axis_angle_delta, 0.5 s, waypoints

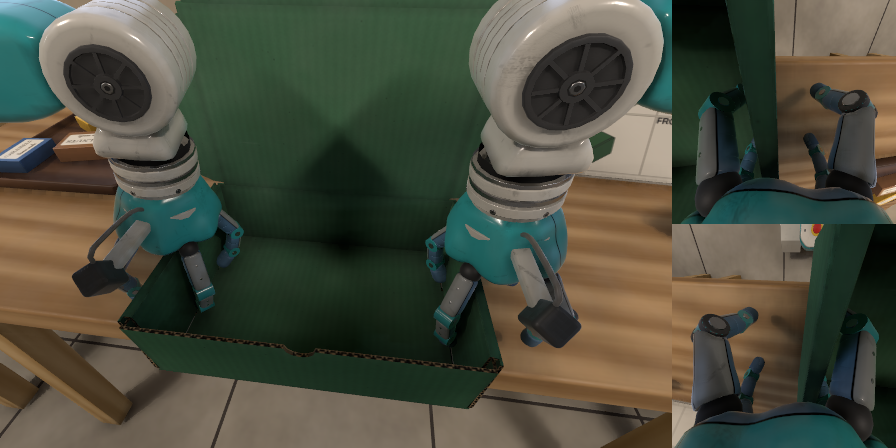R 355 -107 789, 1 -14 -99, 71 70 -9, 80, tips 0 -44 123, 49 0 123, 0 49 123, -44 0 123. L 362 195 778, 1 15 -99, -71 69 10, 70, tips 0 45 123, 37 0 122, 0 -39 122, -44 0 123. Base. Head 7 42. Camera 159 10 1050, 74 9 -67, 12 -99 0

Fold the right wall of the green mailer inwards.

right position: 0.2 -0.7 -0.3; rotation: -0.94 0.03 -0.33 1.3; gripper: 6.4; thumb: 0.0 0.0 0.0; index: -1.3 0.0 0.0; middle: 0.0 -1.4 -0.1; ring: 0.0 0.0 0.0
left position: -0.2 1.1 -1.1; rotation: 0.98 0.20 0.07 2.6; gripper: 7.1; thumb: 0.0 0.0 0.0; index: -0.8 0.0 0.1; middle: 0.0 -0.1 0.3; ring: 0.0 0.0 0.0
base: 0.0 0.0 0.0
